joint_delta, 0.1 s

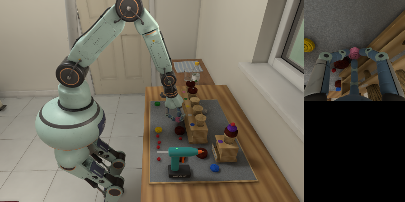R joints -1 32 119 -1 6 -5, 454 8 803, 23 0 -97, 97 13 23, 27, tips 0 -22 146, 19 11 146, -18 11 147. Torso joints 259. Base. Camera 305 -843 1487, 1 83 -56, 100 -3 -3

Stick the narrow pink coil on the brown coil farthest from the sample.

R478418530503520504485t500505498i493496497m506497497 B500500500
